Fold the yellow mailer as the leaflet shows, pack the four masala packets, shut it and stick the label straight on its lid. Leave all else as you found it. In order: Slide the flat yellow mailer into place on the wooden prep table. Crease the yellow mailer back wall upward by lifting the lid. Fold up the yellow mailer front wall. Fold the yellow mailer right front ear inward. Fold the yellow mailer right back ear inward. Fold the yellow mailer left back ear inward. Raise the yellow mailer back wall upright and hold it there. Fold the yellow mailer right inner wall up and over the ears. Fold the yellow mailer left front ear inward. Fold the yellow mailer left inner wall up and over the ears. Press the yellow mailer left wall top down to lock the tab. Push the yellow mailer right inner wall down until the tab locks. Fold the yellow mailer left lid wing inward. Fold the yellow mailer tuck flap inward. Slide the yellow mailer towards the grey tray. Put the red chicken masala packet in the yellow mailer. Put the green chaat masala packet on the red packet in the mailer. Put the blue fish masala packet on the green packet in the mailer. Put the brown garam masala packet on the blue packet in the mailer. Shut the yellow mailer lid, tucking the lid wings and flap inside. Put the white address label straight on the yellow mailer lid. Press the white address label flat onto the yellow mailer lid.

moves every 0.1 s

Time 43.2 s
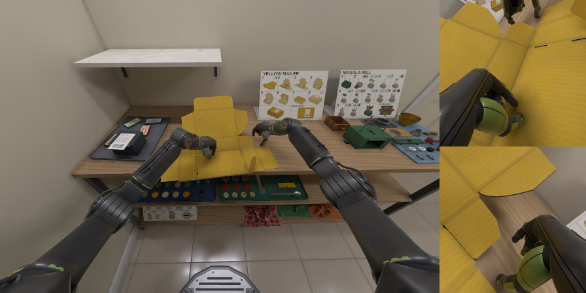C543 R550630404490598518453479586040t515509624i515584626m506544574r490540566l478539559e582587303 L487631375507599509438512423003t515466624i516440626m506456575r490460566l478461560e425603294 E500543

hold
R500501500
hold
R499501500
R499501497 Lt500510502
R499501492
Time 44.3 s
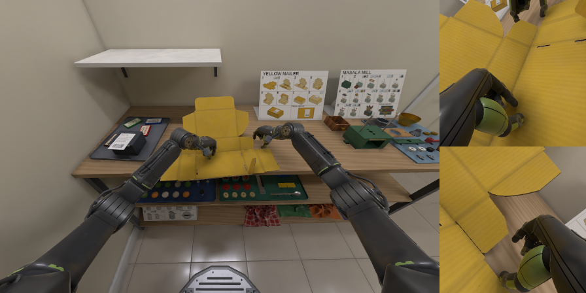C543 R551630397490598519453479585034t512515624i515584626m506544574r490540566l478539559e589592297 L487631375507599509438512423005t516468625i516440626m506456575r490460566l478461560e425603294 E500543

R499504484t505491500
R499505487t506490500 Lt499507502
Rt507489500 Lt499505501
R499505497t508488500 Lt498504501
Rt509487500 Lt498503501
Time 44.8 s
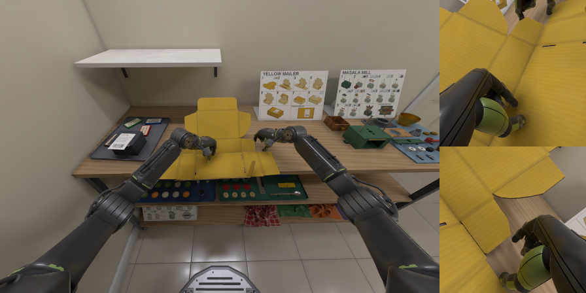C543 R551630393490598519452479585035t511514624i515584626m506544574r490540566l478539559e593593294 L487631375507599509438511423007t516470625i516440626m506456575r490460566l478461560e425603294 E500543

Rt510487500 Lt498502501
R499495501t505499501i500496500
R499485502t504502501 Lt497501500
R499478502498502503500t500505500 Lt497500500
R501479501495503508500i501497500
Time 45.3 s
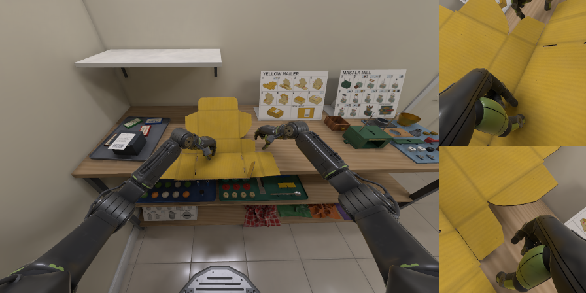C543 R551625393488598517454480586034t516513625i515581626m506544574r490540566l478539559e593591295 L487631375507599508438511423007t516470625i516440626m506456575r490460566l478461560e425603294 E500543

R503485499490505514500t500506499i501492499 Lt497499500
R505492497486507519500t500501500i500498500
R506497494483508523500 Lt497499500
R506499493483508524500 Lt497498500
R506501493483508524500 Lt497497499
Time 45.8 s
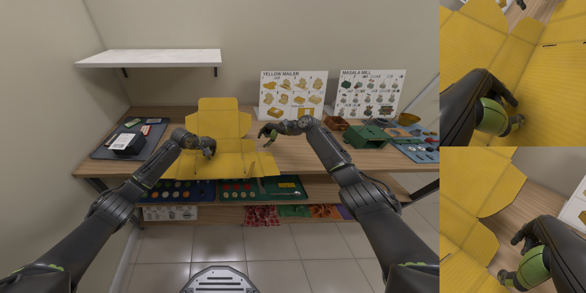C543 R553620390455589496471490595030t515516624i515578626m506544574r490540566l478539559e593590296 L487631375507599508438511423006t516469625i516440626m506456575r490460566l478461560e425603294 E500543

R505503494484507523500
R502511499486506518500 Lt497497499
R498524507492503510500 Lt497496499
R488526509496501504500
R474515503499501502500
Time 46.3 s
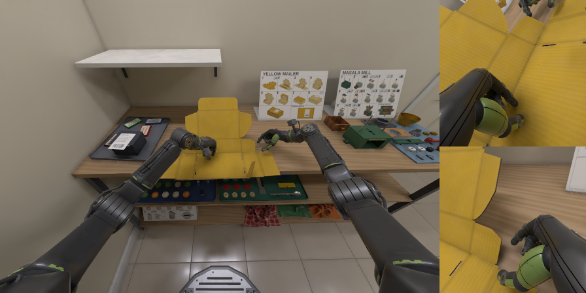C543 R552626390432572484480503598030t515516624i515578626m506544574r490540566l478539559e585590300 L487631375507599508438511423006t515469624i516440626m506456575r490460566l478461560e425603294 E500543

R471500493501500502500 Lt497495500
R481490482502498504500 Lt496495499
R489484475501496507500 Lt496495499
R487483472499494510500e516512481 Lt496495499
R479486475498494510500
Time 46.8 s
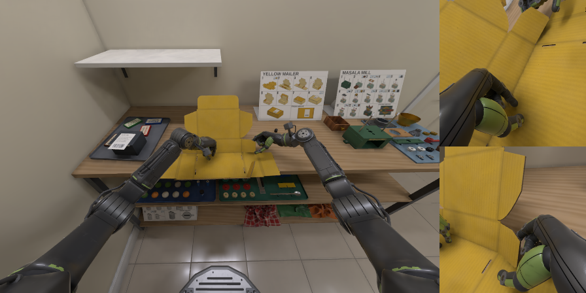C543 R540622380426564481476500597031t515516624i514579626m506544574r490540566l478539559e590599292 L487631375507599508438511423005t515468625i516440626m506456575r490460566l478461560e425603294 E500543

R470491482498494508500 Lt497494499
R465497490499495506500i501499499
R465503498499497503500 Lt497493499
R473505502
R486503503 Lt497493498
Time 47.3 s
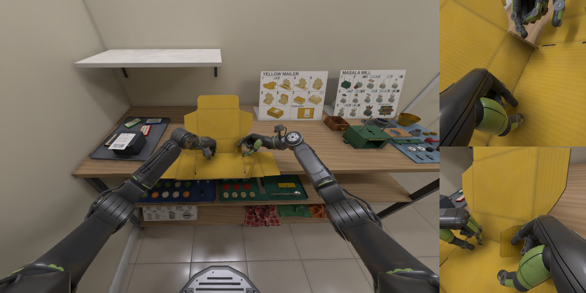C543 R525620374422557475469500595030t515516625i515577625m506544574r490540566l478539559e586603291 L487631375507599508438511423005t515468625i516440626m506456575r490460566l478461560e425603295 E500543

hold
R500501502
Ri500501501 Lt498499500
Lt499502501
R500500500 Lt499504502
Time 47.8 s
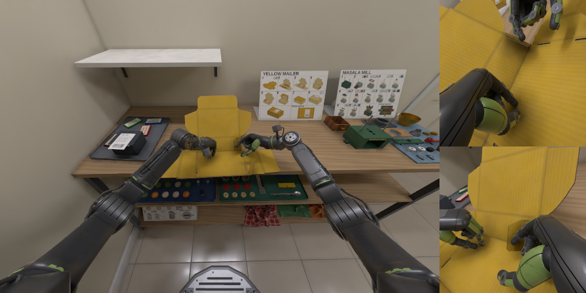C543 R523621374422557475469500595030t515516625i515578625m506544574r490540566l478539559e586603291 L487631375507599509438511423000t513460622i516440626m506456575r490460566l478461560e425604294 E500543

Ri500501500 Lt500505502
R508494501501499500500t500511500i500489500 Lt500507502
R526480504502499499500t500512500i500488500 Lt500508502
R535470502507496498500t500512500i500487500 Lt500509502
R530470491516491495500t500510500i500494500 Lt500510503
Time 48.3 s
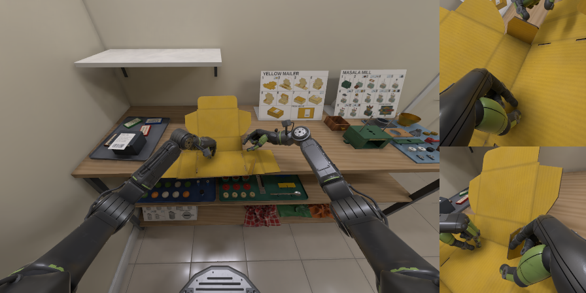C543 R533614375423560475466496594014t515526625i515567626m506544574r490540566l478539559e590599291 L487631375507599509438512423000t514461623i516440626m506456575r490460566l478461560e425604294 E500543

R519475481522487492500t500504500i500494500 Lt500511503
R511478478524485490500t500504500i500496500 Lt501511503
R498481480523484487500t500506498i501491498 Lt501512503
R481485485521485484500t500502500i500498500 Lt501513503
R466491490517486480500 Lt502514503
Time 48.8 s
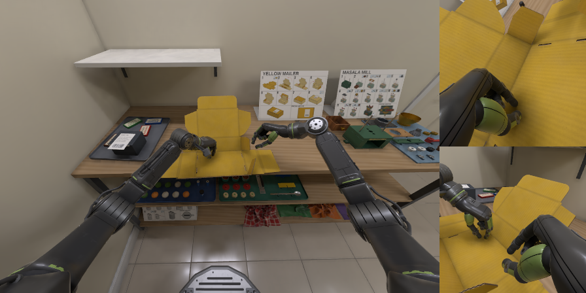C543 R536604366444582487439470573001t515535624i516557625m506544574r490540566l478539559e597597288 L487631375507599509438512423000t514462623i516440626m506456575r490460566l478461560e425604294 E500543

R452498493514488476500 Lt502514503
R449508497513491475500 Lt502515503
R454520498513493477500 Lt502515503
R464534499513495480500 Lt502516504
R475547500513497483500
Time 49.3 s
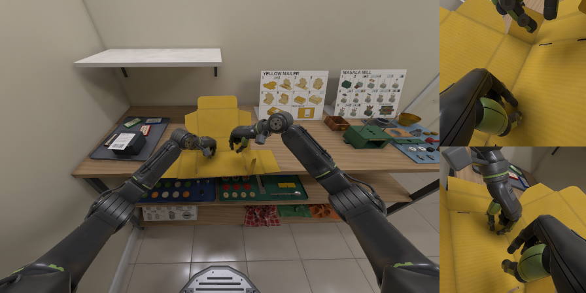C543 R515613364485599504418485555003t515533625i516560626m506544574r490540566l478539559e587594296 L488631375507599509438512423000t515463623i516440626m506456575r490460566l478461560e426604294 E500543

R485550500512498487500 Lt502517504
R494540498508499492500 Lt502518503
R499530497504499496500e502509492
R503523496 Lt502519503
R505516497 Lt502519503
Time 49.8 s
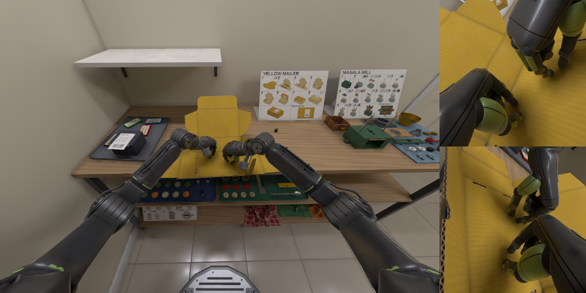C543 R511631364497598518415489551002t515535624i516560626m506544574r490540566l478539559e585600293 L487631376507599510438512423000t515463623i516440626m506456575r490460566l478461560e425604294 E500543

R504516498 Lt502520503
Rt501496501
R502515500t501494502 Lt503519503
Rt501492502 Lt503518503
R501514499t501491503 L497506497t503530501i500489500
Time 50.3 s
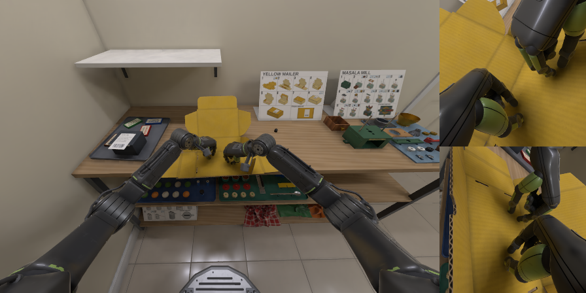C543 R512632364497598518415488551000t514538622i516560626m506544574r490540566l478539559e586601293 L487631376507599509438512423005t515468624i516439626m506456575r490460566l478461560e425604295 E500543

R501514497499502500500t502490503 L496491496498499500500t503539499i500482500
R502514495499503499500t502489503 L492475495498496497500t502539497
R502514493498503499500t503488504 L486461495498491491500t499509498
R502514491498502500500t504486504 L478460494495486486500t499487500
R502514490498503500500t506485504 L470464494492482481500t499481501
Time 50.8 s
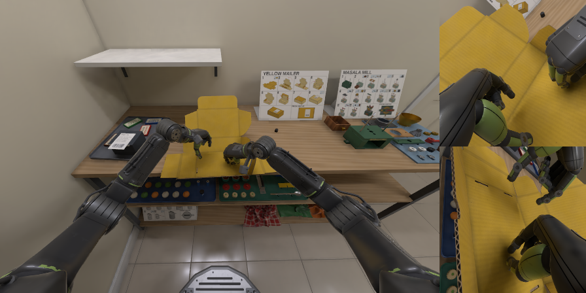C543 R512632362498598519417488554000t510540622i515560626m506544574r490540566l478539559e587602291 L481615372522598505453515413041t517495624i516422626m506456574r490460566l478461560e420602292 E500543

R502513490t508483504 L462473498489480478500t500486501
Rt509481505i500500499 L454486503486482477500t498493500
Rt510480505 L449498508485485477500
Rt512479505 L447506513485488478500
Rt513478504 L451513519486491482500
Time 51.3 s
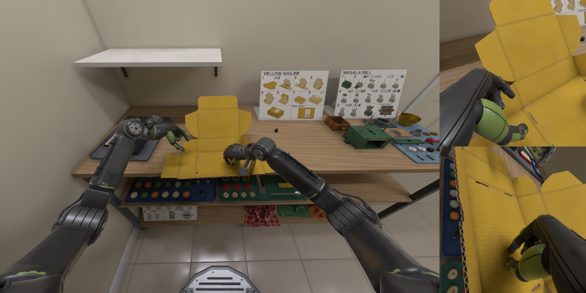C543 R512632361498598520418488555000t510539623i516560625m506544574r490540566l478539559e588602290 L456611375560580494486503401031t515485624i516422626m506456574r490460566l478461560e411604286 E500543

R502514495t514477504 L460521526490495487500
Rt515476504 L471528530494498492500
Rt516476504 L486536528497500496500
Rt517475504 L504534520
Rt518475504 L524519508501500500500
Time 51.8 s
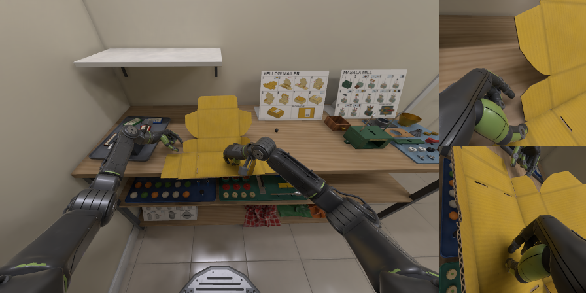C543 R512631361499598520418488555000t512537623i516560625m506544574r490540566l478539559e588602290 L447627388570571489488496401031t515485624i515422626m506456574r490460566l478461560e416597294 E500543

Rt518474504 L531501495501501500500
Rt519474504 L524491481502502497500
Rt518475503 L515485474502503493500
Rt516475502 L514483471500505490500
L522485475499507490500i500501500
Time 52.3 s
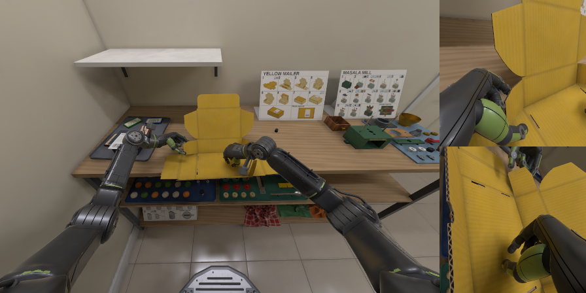C543 R512631361499598520418488555004t516533624i516560625m506544574r490540566l478539559e588602290 L459621377576563486482500402031t515485624i515421626m506456574r490460566l478461560e417606287 E500543

L530490482499506492500i500501500
L536495489499505494500
Rt514478502 L537500497
L529503502
Rt513478503 L515502502
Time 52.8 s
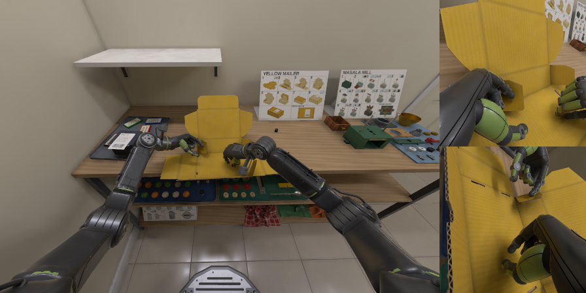C543 R512631361499598520418488555004t516533624i516560625m506544574r490540566l478539559e587602290 L475620374580557481476500403030t515485624i515422625m506456574r490460566l478461560e423610286 E500543

Rt512478503
Rt511478503 L500500500500500500500
Rt511479503
Rt510479503 L493498500500499501500t500509500i500489500
Rt510480503 L474494500500496503500t500521500i500474499
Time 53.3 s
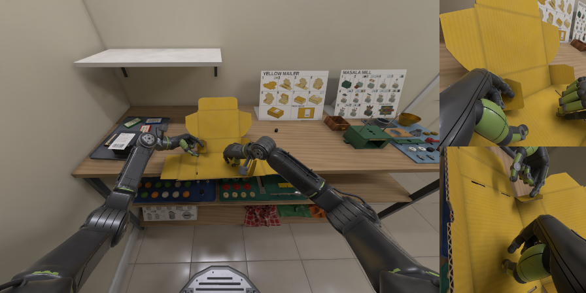C543 R512631361498598520418488555004t516533624i516560625m506544574r490540566l478539559e587602290 L473620374579558482478500403037t515489625i515417626m506456574r490460566l478461560e423610287 E500543

Rt509480503 L463493503499491505500t501525499i501468496
L470498510496485508500t500519498i501472491
Rt509480503 L482504517493479510500i501489496
Rt509480503 L489507521493476510500i500502501
Rt509481503 L493506519494478509500t500501500i499506503
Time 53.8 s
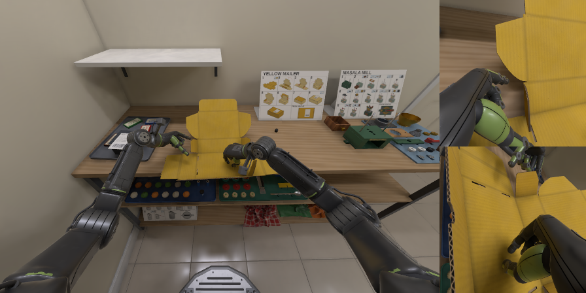C543 R512631361499598519418488555004t515533624i516560625m506544574r490540566l478539559e588602291 L459621382572569502512489401074t515512623i516390622m506456574r490460566l478461560e417608285 E500543

Rt508481503 L497503510497487505500
L500500502499496502500
hold
Rt507481503
L501500500
hold
Rt507482503
Li501500500m500500505r500501501
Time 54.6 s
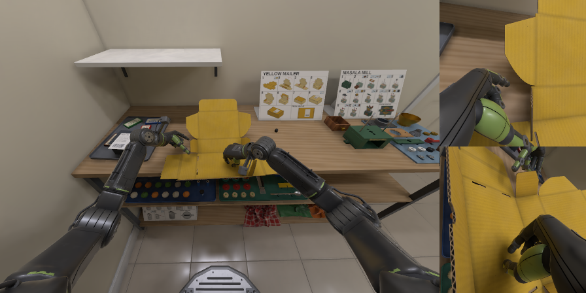C543 R512631361499598519418488555003t514534624i516560625m506544574r490540566l478539559e588602291 L459622384570572505520488403072t515512623i515394623m506456574r490460566l478461560e417608286 E500543

Rt507482503 Li503500501m499497522r500501515l501502506
Li505500501m498474543r498488541l501498528
Rt507482503 Li505501501m498450543r495452553l497473546
Lm499442527r497441539l492444538
Lm500466508r499448514l492443516
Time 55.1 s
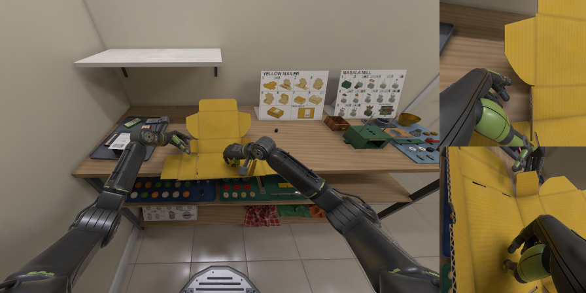C543 R512631361499598519418488555003t514534624i516560625m506544574r490540566l478539559e588602291 L459622384570571505520488403094t515512623i521394624m504412625r486421622l475437607e417608286 E500543

Lm500482500r502476500l495460496
Rt507483503 Lr501488498l500483494
Rt506483503 L505501500l501492496
L520505502499497500500
L534509502499495500500
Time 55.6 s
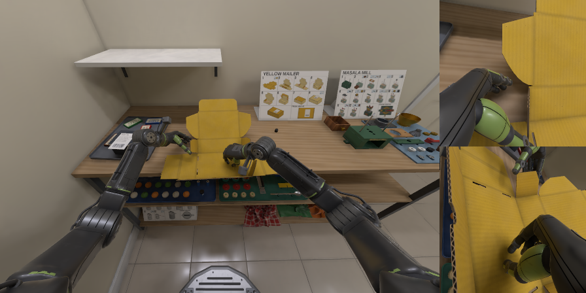C543 R512631361499598519418488555003t513534624i516560625m506544574r490540566l478539559e588602291 L460622385570571506520488403096t515512623i521395624m504394625r487394622l472396602e420609287 E500543

L535509499502496500500
L526507493506498501500
Rt507483503 L516505483513500503500i501499500
L508505475519501504500
Rt507484503 L505509474519503503500
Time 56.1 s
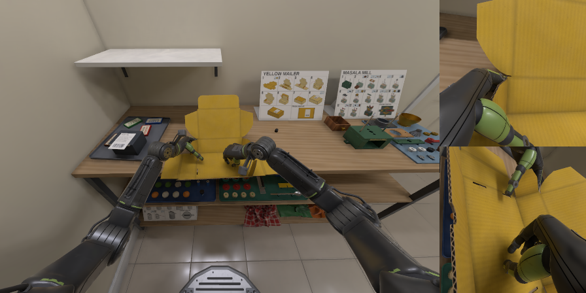C543 R512631361499598519418488555003t513534624i516560625m506544574r490540566l478539559e588602291 L474627379567571521525505403096t515512623i520392623m504394625r487393622l472396603e423618277 E500543

L501510481519506503500i502503501e484512468
L499513490524510503500e476503476
Rt507484503 L498515496526511503500i501504501e471495485
L499516498516506503500t494499500
hold
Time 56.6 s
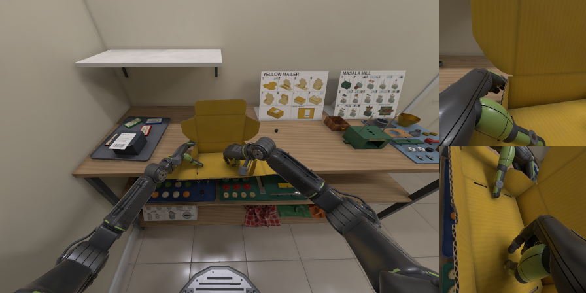C543 R512631361499598519418488555003t512534624i516560625m506544574r490540566l478539559e588602291 L472629376569562537513540409096t532511623i521398625m504394625r487393622l472396603e413619267 E500543

Lt479502500i501496499
Lt476502499
Rt509484503 L502514501t474503498i501495498
Lt472504498i501497499
Rt509481503i500502500 Lt471504497
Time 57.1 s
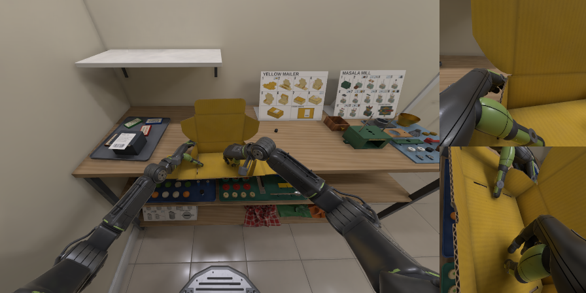C543 R512631361499598520418488555002t513535624i516560625m506544574r490540566l478539559e588602291 L472629376569562537513541409096t531511623i521395624m504394625r487393622l472396603e412619267 E500543

R503506496t509467501i499515500 Lt469503497
R504492493t509458500i499519501 Lt468503496
R508476495499499503500t508459497 L501515500503500504500t466503496
R513461499502497507500t500485498i500507500
R519455503503494510500t495511500 Lt465502495
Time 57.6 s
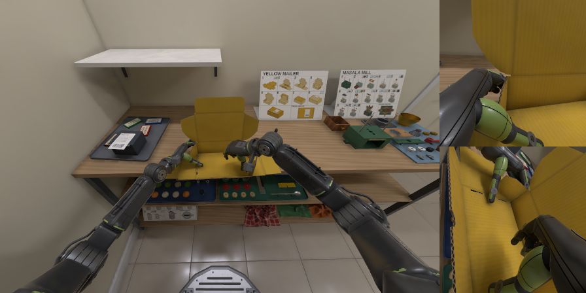C543 R515622359495598519417485554053t521494623i515579626m506544574r490540566l478539559e592599290 L472628375570561537513540409096t528512623i521393624m504394625r487393622l472396603e412619267 E500543

R525453505504491513500t494519502 Lt464502495
R532458505505490515500t496516501 Lt463502494i502501501
R538467503505491515500 Lt464502494i502502501
R543480500504492515500
R548492496503493514500 Lt463502493
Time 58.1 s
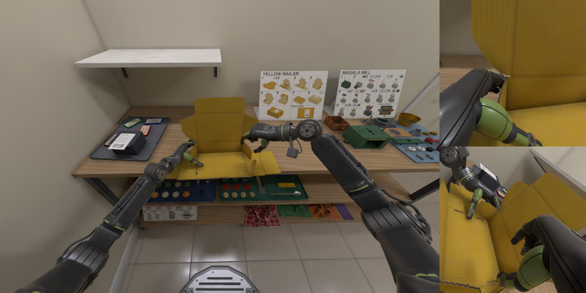C543 R531602360466591524417459537033t515513625i515579625m506544574r490540566l478539559e604595283 L472628376570561537514539409096t526513623i521393624m504394625r487393622l472396603e412619267 E500543

R552501493502493513500 Li502502501
R555507491501493513500 Lt463502493
R556510490501494513500 Li502502501
R555510490502494513500 Li502502501
R540508492501495509500
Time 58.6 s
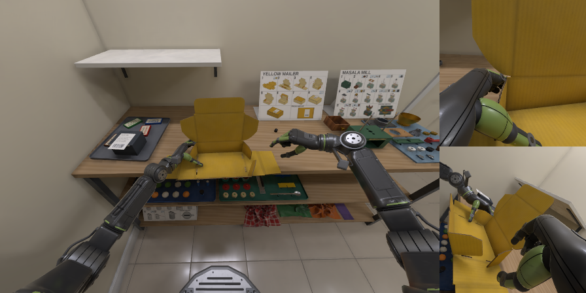C543 R557604356444580522425440527033t515514625i515579625m506544574r490540566l478539559e611598270 L472628376570561538514539409096t526513623i521394624m504394625r487393622l472396603e413620267 E500543

R516504497500497504500 Li502502501
hold
hold
R498501501 Li502502501
hold
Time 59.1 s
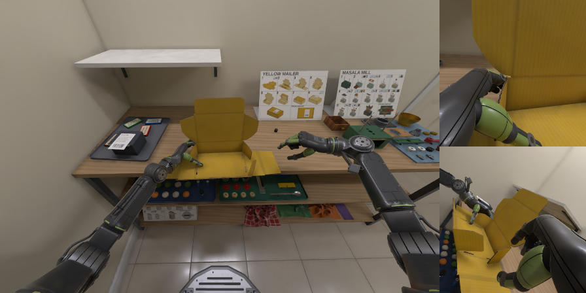C543 R565605354438576521428435524033t515514625i515579625m506544574r490540566l478539559e611599270 L472628376570561538515539409096t526513623i521394624m504394625r487393622l472396603e413620267 E500543

L499518499
R498502503
hold
hold
hold
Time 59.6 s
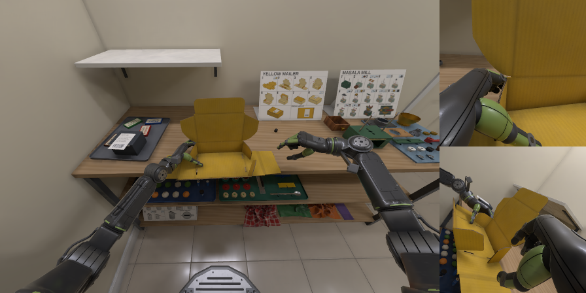C543 R564605355438576520428435524033t515514625i515579625m506544574r490540566l478539559e611599271 L472628376570561538515539409096t526513623i521394624m504394625r487393622l472396603e413620267 E500543

R512520500501499503500
R522540498502497506500
R516550498501497506500
R504549499501498503500
R491541499e489510502 Lt463502492
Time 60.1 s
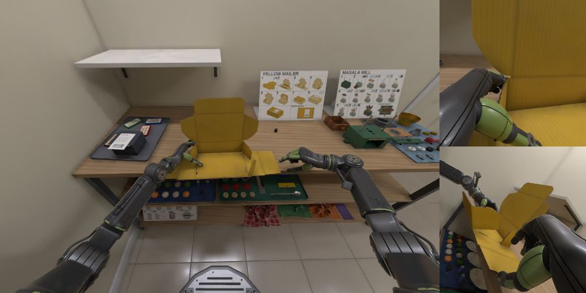C543 R570626353432570520433429519033t515514625i515579625m506544574r490540566l478539559e605604272 L472628376570561538515539409096t526513623i521394624m504394625r487393622l472396603e412620267 E500543

R482530500
R477516500
R476505500 Lt464502493
R485499500
R494499501
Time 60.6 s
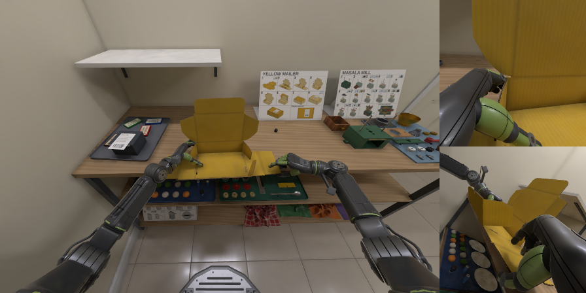C543 R561632353432571520432429519033t515514625i515579625m506544574r490540566l478539559e602609270 L472628376570561538515540409096t526513623i521394624m504394625r487393622l472396603e413620267 E500543

Lt465503493
hold
Lt466503494
hold
R500499501 Lt467503494
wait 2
R499499501 Lt466502494
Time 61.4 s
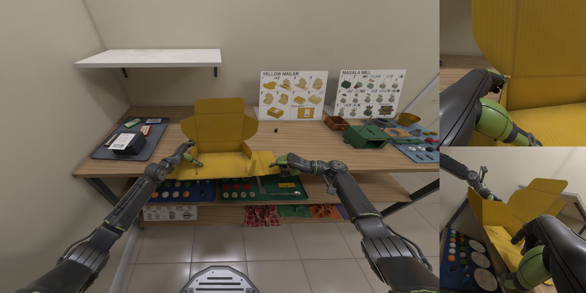C543 R561632353432571520432429519033t515514625i515579625m506544574r490540566l478539559e602609270 L472628376570561538514540409096t527513623i522394624m504394625r487393622l472396603e413620267 E500543

Li501501500
hold
R499494501
R499483501 Lt467502494
R497473501
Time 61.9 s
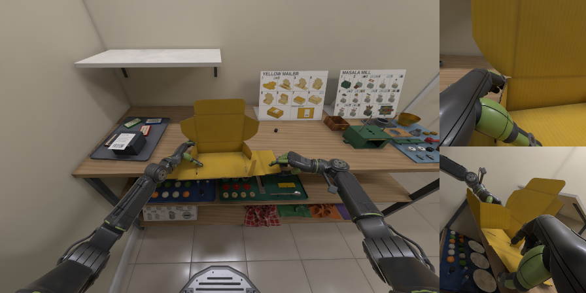C543 R561628353432571520432429519033t515514625i515579625m506544574r490540566l478539559e603608270 L472628376570561538515540410096t526514623i521396625m504394625r487393622l472396603e413620267 E500543

R493466501500500501500 Li501498500
R489462502500499502500t500501499e507493500 Lt468502495i501498499
R483460502501498505500e504494504 Li501498499
R478463503502497506500 Lt469502495
R473465503502496507500t499503500
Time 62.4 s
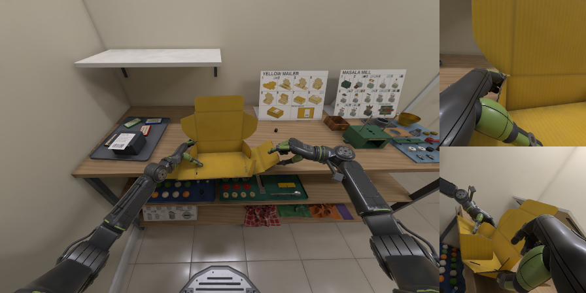C543 R554609353428566519436425517035t516511624i515579625m506544574r490540566l478539559e605605271 L472628376570561537514539409096t527513623i520391623m504394625r487393622l472396603e412619267 E500543

R468469502501495506500t499504500 Li502503501
R464472502501494505500t499505500 Li502503502
R481486502501497503500 Lt469502495i502503502
R512508500500502500500
R534525499499504497500 Li502505502
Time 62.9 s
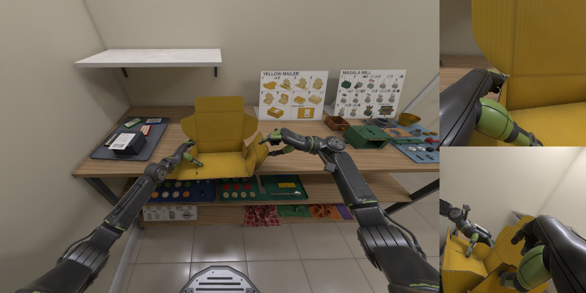C543 R545600353423561516440421512031t515515624i515579625m506544574r490540566l478539559e602606274 L473628376570561538514540409096t528513623i521392623m504394625r487393622l472396603e413619267 E500543

R540530499499504496500 Lt469502496
R539529499499503496500e511495492 Lt470502496
R539527499499502496500t501500500e510492496 Lt471502496
R542520498t501499500e508490502 Li501503501
R548509497t501498500e509487506 Lt470502496
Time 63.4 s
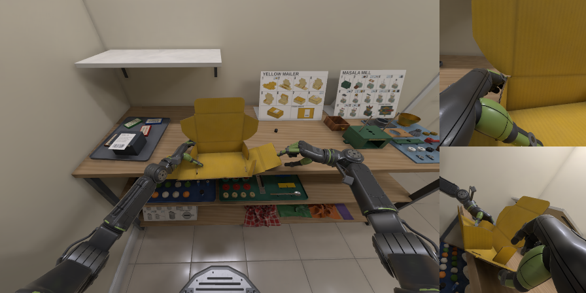C543 R568615353427566519436425516031t515516624i515579625m506544574r490540566l478539559e607603271 L472629376570561538514540410096t528513623i522394624m504394625r487393622l472396603e412619267 E500543

R539501498 Li500503501
R519499499 Li500503501
R502500500499499499500
hold
Lt469501496
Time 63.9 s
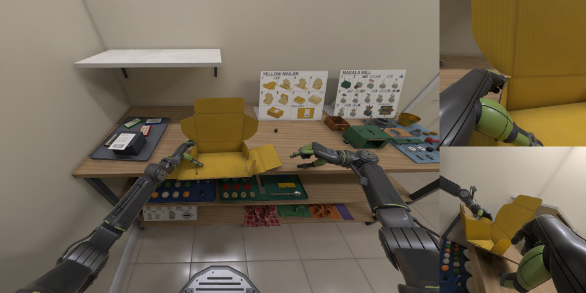C543 R579615352427566518436425516032t515514624i515579625m506544574r490540566l478539559e609600273 L472628376570561538514540410096t528514623i521395624m504394625r487393622l472396603e412619267 E500543

R499500501 Li501502501
hold
Rt500497501i501504501m500499504r500500501
Rt500489501i502513501m499501520r500497512l501498505
Rt500481500i504521500m498522542r498511540l501500526 Li501502501
Rt500478498i505520498m498555545r496540554l497523546 Li501501501
Rt500484498i504513498m499554529r496566540l492558539
